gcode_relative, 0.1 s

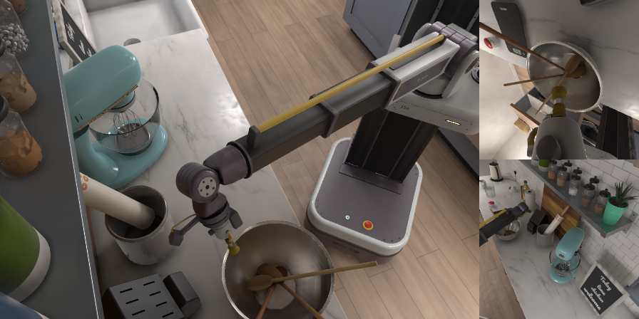R 875 -315 208, 20 48 -85, -37 -77 -52, 40. Camera 1151 -175 1012, -51 -24 -83, -41 91 0

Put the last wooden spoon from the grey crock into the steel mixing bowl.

M2
